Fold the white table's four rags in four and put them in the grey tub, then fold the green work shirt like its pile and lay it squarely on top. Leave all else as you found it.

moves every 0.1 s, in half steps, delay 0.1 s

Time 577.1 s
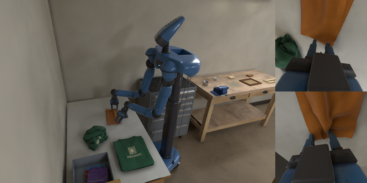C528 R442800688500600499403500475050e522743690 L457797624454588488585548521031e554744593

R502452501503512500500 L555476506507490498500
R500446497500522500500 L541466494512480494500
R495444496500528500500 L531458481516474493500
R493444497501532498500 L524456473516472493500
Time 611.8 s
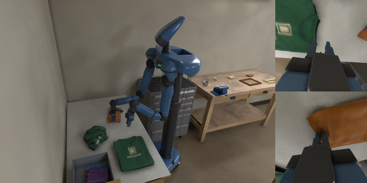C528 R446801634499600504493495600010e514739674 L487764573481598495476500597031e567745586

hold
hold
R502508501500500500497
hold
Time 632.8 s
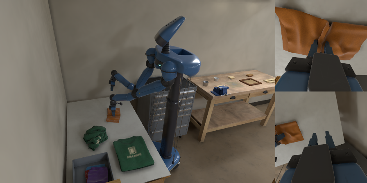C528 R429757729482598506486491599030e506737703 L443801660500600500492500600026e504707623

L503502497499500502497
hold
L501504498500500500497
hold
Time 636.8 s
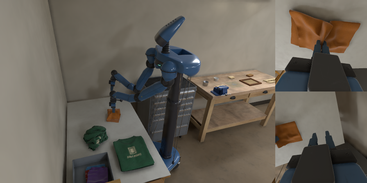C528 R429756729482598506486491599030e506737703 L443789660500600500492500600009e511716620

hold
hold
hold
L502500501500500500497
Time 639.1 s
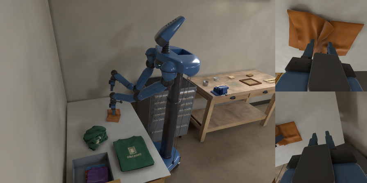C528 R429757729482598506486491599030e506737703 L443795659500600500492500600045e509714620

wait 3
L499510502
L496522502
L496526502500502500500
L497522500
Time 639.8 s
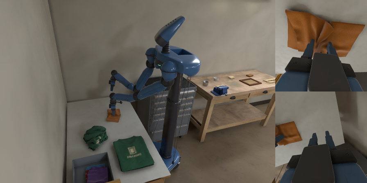C528 R429757729482598506486491599030e506737703 L442797660500600500492500600045e507712621

L500514500
hold
hold
hold
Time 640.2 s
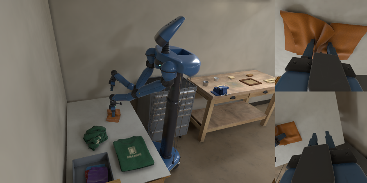C528 R429757729482598506486491599030e506737703 L442801660500600500493500600045e505708623

L500498500500500500494
hold
hold
hold
hold
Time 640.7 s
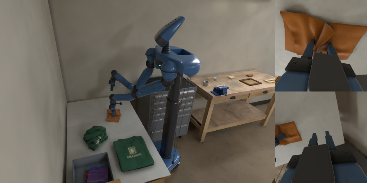C528 R429757729482598506486491599030e506737703 L442800660500600500493500600043e505708623

L501500498499500502494
hold
L502500501500500500494
hold
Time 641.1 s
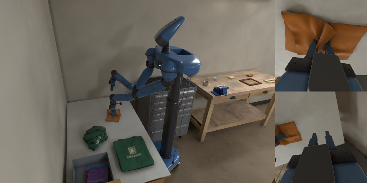C528 R429757729482598506486491599030e506737703 L442800660499600500493500600028e505709623

L500500500500500500494
hold
L500498500500500500494
hold
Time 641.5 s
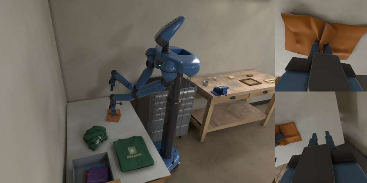C528 R429757729482598506486491599030e506737703 L442801660500600500493500600016e505708623

L500500500500500500494
hold
L501500498500500500497
L501500498
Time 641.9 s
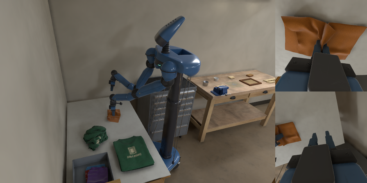C528 R429757729482598506486491599030e506737703 L442800660500600500493500600007e505708623

L501502498500500500497
hold
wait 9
L501500498
L501498498
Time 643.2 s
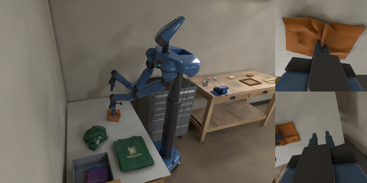C528 R429757729482598506486491599030e506737703 L442800660500600500493500600007e505708623

hold
hold
hold
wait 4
L500486500
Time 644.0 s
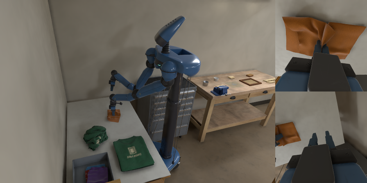C528 R429757729482598506486491599030e506737703 L442800660500600500493500600007e505709623

L500474500
L500470500
L503468500
L502468501
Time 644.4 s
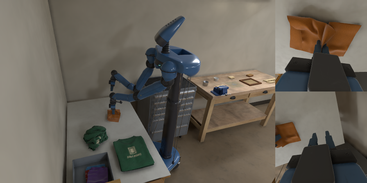C528 R429757729482598506486491599030e506737703 L442795660500600500493500600007e508713621

L500472500
L500482500
hold
L500500500
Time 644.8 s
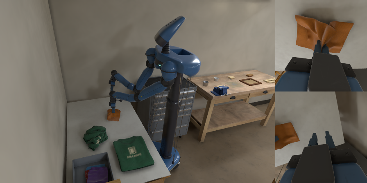C528 R429757729482598506486491599030e506737703 L442790660500600500493500600007e510715620

hold
hold
L500498500
L501484498
L501470498
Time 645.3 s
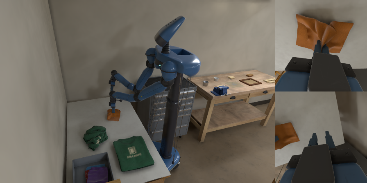C528 R429757729482598506486491599030e506737703 L442790660500600500493500600007e510715620

L503464497
L503464497
L503464497
L501466498500498497500
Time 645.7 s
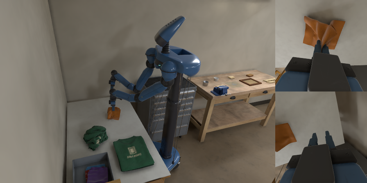C528 R429757729482598506486491599030e506737703 L442783659499600500493500600007e512717619

L501480498
L500492500500500500500
hold
hold
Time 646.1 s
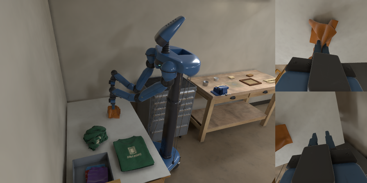C528 R429757729482598506486491599030e506737703 L443778659500600500492500600007e512717619

hold
hold
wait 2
L499470494500498500500
L500442490500496500500
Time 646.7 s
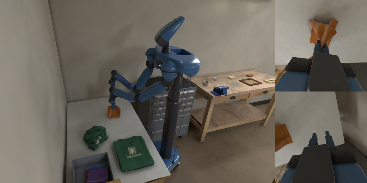C528 R429757729482598506486491599030e506737703 L443777659500600500492500600007e512717619

L501438486500494500500
L501446480
L500456472500494500500
L501462464500494500500
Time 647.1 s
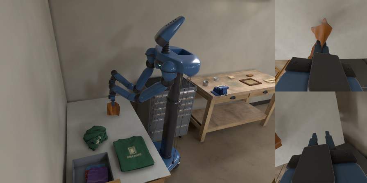C528 R429757729482598506486491599030e506737703 L442764655500600500489500599007e512718617

L500468456498494499500
L498472445500494500500
L498476439502494504500
L495478437502494507500
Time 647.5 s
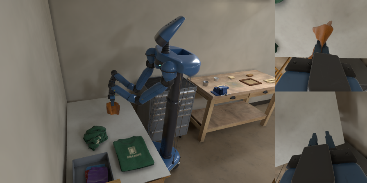C528 R429757729482598506486491599030e506737703 L442758644499600501484499599007e512721613

L493482438504494508500
L492486440502496510500
L491488441502496510500
L490490443502496510500
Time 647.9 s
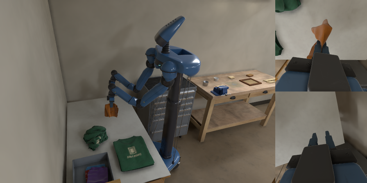C528 R429757729482598506486491599030e506737703 L441754631492600503480496598007e515725605

L487492443501496511500
L484492441500496510500
L482494439499494504500
L484496443
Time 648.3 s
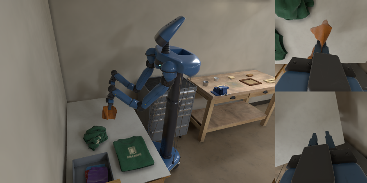C528 R429757729482598506486491599030e506737703 L438752618485599504478493597007e517728599

L491498467499498502500
L498498490
hold
hold
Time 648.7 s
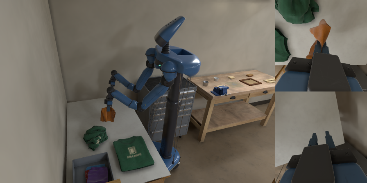C528 R429757729482598506486491599030e506737703 L436752612484599503476493597007e516728596

hold
hold
hold
hold
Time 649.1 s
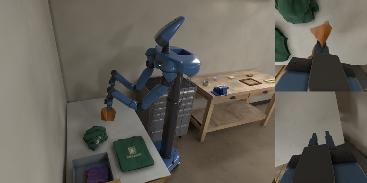C528 R429757729482598506486491599030e506737703 L436752612484599503476494597007e516728596

hold
hold
hold
hold
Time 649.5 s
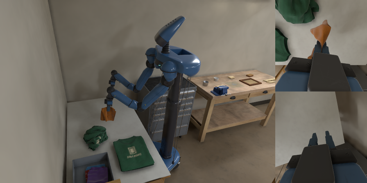C528 R429757729482598506486491599030e506737703 L436752612484599503476494597007e516728596

hold
hold
hold
hold
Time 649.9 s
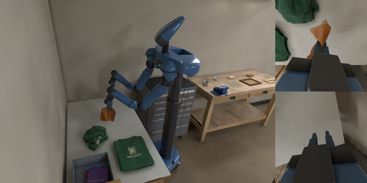C528 R429757729482598506486491599030e506737703 L436752612484599503476494597007e516728596

hold
hold
hold
hold
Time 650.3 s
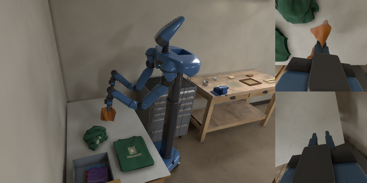C528 R429757729482598506486491599030e506737703 L436752612484599503476494597007e516728596

hold
hold
hold
L492482465501496511500
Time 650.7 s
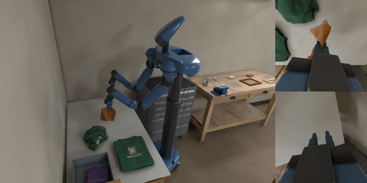C528 R429757729482598506486491599030e506737703 L436752612484599503476494597007e516728596

L486464432504494521500
L487462417503492515500
L490466417499492507500
L487472417496494502500
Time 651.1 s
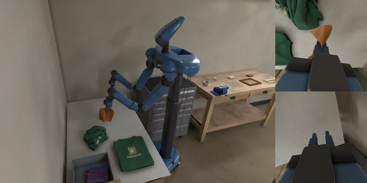C528 R429757729482598506486491599030e506737703 L433745598474596503473489596007e517729591

L487478417496494502500
L485486416494494501500
L485490416
L484492415495500496500
